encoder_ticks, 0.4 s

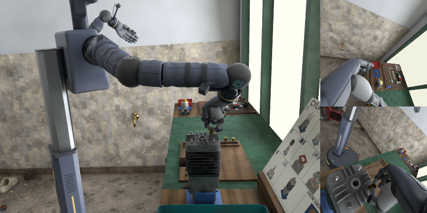R joints -38 79 39 60 114 -106 -119, 278 -647 244, 0 0 -100, 7 100 0, 2, tips 18 34 105, 19 58 108, 7 43 72, -9 40 64, -21 39 57. L joints 42 80 1 125 73 -91 122, 479 372 554, 64 -54 -54, -44 -84 32, 96, tips 15 12 123, 21 -106 124, 4 -106 125, -13 -107 122, -28 -104 102. Torso joints 862. Base. Camera -274 -1347 576, 45 86 -26, 88 -48 -7
1616,2945,2495,2729,3343,842,692,2,18,34,105,19,58,108,7,43,72,-9,40,64,-21,39,57,2521,2954,2061,3475,2883,1009,3440,96,15,12,123,21,-106,124,4,-106,125,-13,-107,122,-28,-104,102,862,0,0,2048

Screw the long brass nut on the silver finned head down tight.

1563,2758,2736,2901,3226,1000,1150,0,18,41,102,20,48,103,7,43,67,-10,40,59,-21,39,55,2522,2956,2058,3473,2884,1012,3440,96,15,12,123,21,-106,124,4,-106,125,-13,-107,122,-28,-104,102,862,0,0,2048
